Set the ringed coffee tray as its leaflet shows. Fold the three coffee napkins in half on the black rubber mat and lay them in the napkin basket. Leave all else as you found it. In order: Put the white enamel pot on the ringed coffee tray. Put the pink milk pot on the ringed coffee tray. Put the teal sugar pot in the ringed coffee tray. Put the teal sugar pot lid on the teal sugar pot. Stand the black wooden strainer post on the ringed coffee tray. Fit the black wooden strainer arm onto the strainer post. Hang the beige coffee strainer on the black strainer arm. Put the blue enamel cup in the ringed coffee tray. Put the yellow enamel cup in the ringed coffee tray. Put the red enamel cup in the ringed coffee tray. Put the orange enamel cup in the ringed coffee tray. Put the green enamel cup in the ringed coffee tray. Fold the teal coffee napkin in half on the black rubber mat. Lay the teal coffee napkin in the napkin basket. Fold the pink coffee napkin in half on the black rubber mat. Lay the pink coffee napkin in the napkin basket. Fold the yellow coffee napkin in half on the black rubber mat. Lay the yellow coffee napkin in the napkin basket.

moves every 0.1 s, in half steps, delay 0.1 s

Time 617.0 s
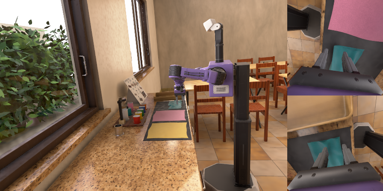C514 R575632720496600500598504482046e641577774 L568630671499600500402499518047e550548594

hold
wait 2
R500504500 L500504500
R502508501 L499510502499500502500
R502516501 L499520504
R503520503 L498526506500498503500
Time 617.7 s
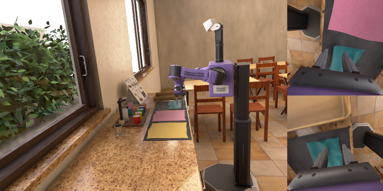C514 R575633720496600500598504482046e641577774 L568631671499600500402499518047e550548595

R503522503 L498528506500498503500
R503520503 L499526504500500503500
R503514503 L499518504500500503500
R502510501 L500512503
hold
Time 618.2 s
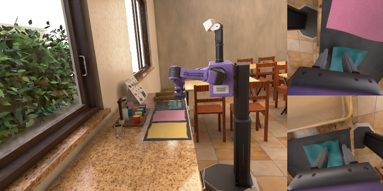C514 R576637720497600500598503482046e642579774 L568637673497600500402497517047e549550597

hold
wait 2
R501504498 L500504500
R500506500 L500508500
R500508500 L500508500
R500506500 L500506500
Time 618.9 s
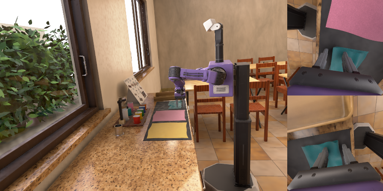C514 R576638720496600500598503482046e642579774 L568638673497600500402497517047e549551598

R500506500 L500504500
L500504500
R500506500
hold
hold
L497504500
